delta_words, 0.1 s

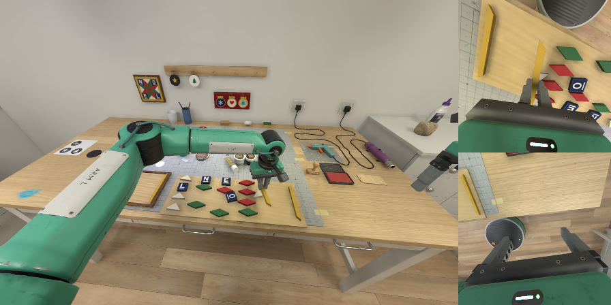R 533 299 249, 0 100 0, 100 0 -3, 110. L 135 485 406, 1 100 1, -99 1 -14, 13. Base. Camera 561, 0 61 79, 100 0 0

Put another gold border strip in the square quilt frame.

R right 0 L left 63 away 16 ccw 9 close 4 B500500500
